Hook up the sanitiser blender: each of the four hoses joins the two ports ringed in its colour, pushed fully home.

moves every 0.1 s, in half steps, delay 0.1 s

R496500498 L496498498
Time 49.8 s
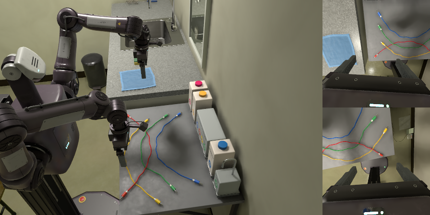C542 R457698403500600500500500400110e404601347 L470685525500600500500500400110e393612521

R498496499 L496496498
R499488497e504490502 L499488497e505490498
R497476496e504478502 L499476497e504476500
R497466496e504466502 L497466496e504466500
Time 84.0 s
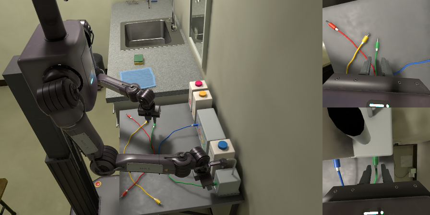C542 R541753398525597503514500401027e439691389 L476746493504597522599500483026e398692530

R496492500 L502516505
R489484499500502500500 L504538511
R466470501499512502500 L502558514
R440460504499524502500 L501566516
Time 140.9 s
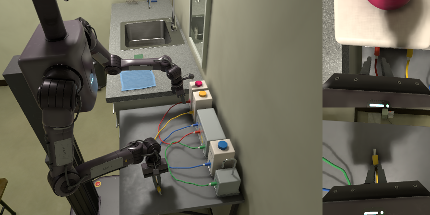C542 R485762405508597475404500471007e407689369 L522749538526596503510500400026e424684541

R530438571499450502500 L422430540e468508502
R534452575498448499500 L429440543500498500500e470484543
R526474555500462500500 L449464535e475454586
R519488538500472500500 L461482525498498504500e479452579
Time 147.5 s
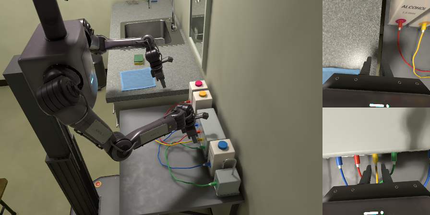C542 R531750462526597503513500401027e450687402 L494732555526597503512500401026e403668567

R434436489500500500540 L496498498500500500540
R419440487500500500540 L497496496502500501540
R424456487500500500539 L497496496502500501540
R441472489 L499498497500500500540
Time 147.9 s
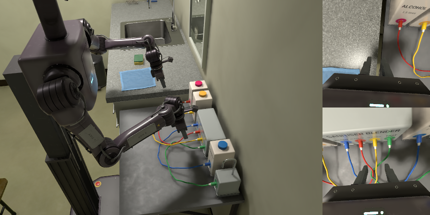C542 R517736460526596504513500401053e439692399 L494732555525597503512500401033e403668567

R463486493 L499500497500500500530
R481494497
R492498498
L498498499
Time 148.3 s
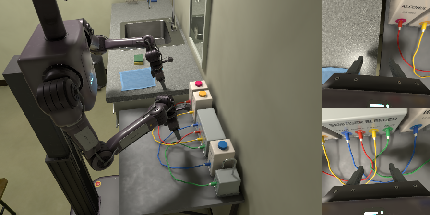C542 R510734459526597504513500401071e432693397 L494732555525597503512500401070e404668567

hold
hold
hold
hold
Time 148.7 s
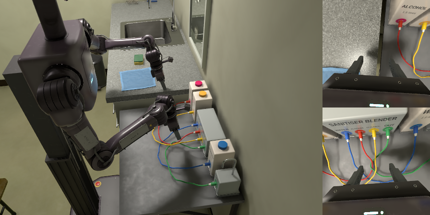C542 R510734459526597504513500401071e432693397 L494732555525597503512500401070e404668567

hold
hold
hold
hold
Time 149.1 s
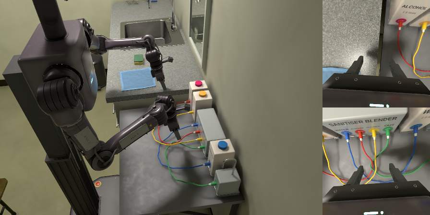C542 R510734459526597503513500401071e432693397 L494732555525597503512500401070e404668567

done
